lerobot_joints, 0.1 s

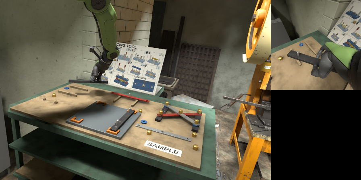R joints -58 81 62 31 122, 254 -620 87, 4 43 -90, 85 -49 -20, 11, tips 17 29 107, 19 64 109, 7 45 63, -10 42 56. Torso joints 849. Base. Camera -628 -111 427, 68 -65 -34, -66 -75 10
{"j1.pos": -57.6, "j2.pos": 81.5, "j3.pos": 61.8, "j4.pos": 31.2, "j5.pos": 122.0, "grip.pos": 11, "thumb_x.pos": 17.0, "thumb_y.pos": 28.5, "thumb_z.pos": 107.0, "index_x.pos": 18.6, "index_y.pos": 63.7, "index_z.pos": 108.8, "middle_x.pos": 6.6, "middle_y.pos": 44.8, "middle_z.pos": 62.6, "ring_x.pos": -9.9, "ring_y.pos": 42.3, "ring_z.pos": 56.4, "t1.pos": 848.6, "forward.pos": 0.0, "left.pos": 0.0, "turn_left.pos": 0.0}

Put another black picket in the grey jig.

{"j1.pos": -57.6, "j2.pos": 81.5, "j3.pos": 61.8, "j4.pos": 31.1, "j5.pos": 122.1, "grip.pos": 0, "thumb_x.pos": 18.1, "thumb_y.pos": 40.8, "thumb_z.pos": 101.1, "index_x.pos": 20.5, "index_y.pos": 49.7, "index_z.pos": 100.9, "middle_x.pos": 6.6, "middle_y.pos": 44.8, "middle_z.pos": 62.5, "ring_x.pos": -9.9, "ring_y.pos": 42.3, "ring_z.pos": 56.2, "t1.pos": 848.8, "forward.pos": 0.0, "left.pos": 0.0, "turn_left.pos": -1.1}
